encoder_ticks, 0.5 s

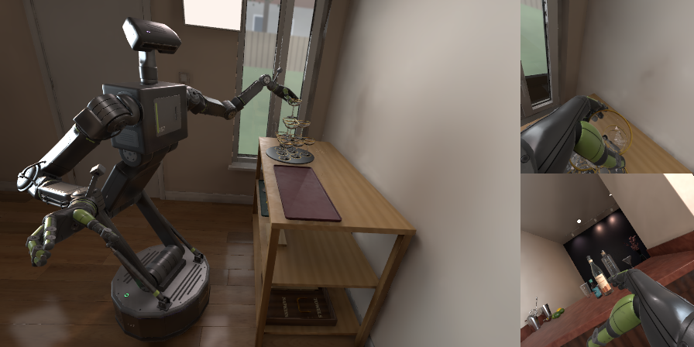R joints -41 25 38 129 131 41 -29, 314 -572 1032, 95 -30 -12, -23 -89 40, 96, tips 15 -12 123, 21 106 124, 4 106 125, -13 107 122, -28 104 102. L joints 37 67 24 67 46 -70 56, 474 744 1174, 78 -18 -60, -23 -97 0, 83, tips 15 3 125, 22 -100 126, 4 -91 125, -13 -92 122, -28 -93 108. Torso joints 427. Base. Camera 729 -840 1386, -24 88 -42, 95 30 9
1578,2335,2481,3513,3540,2513,1717,96,15,-12,123,21,106,124,4,106,125,-13,107,122,-28,104,102,2467,2807,2321,2809,2567,1247,2685,83,15,3,125,22,-100,126,4,-91,125,-13,-92,122,-28,-93,108,427,0,0,2048

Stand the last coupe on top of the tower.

1578,2335,2481,3514,3540,2513,1717,96,15,-12,123,21,106,124,4,106,125,-13,107,122,-28,104,102,2464,2804,2321,2819,2562,1244,2694,69,16,-19,126,20,-89,129,4,-82,125,-13,-92,122,-28,-93,108,427,0,0,2048
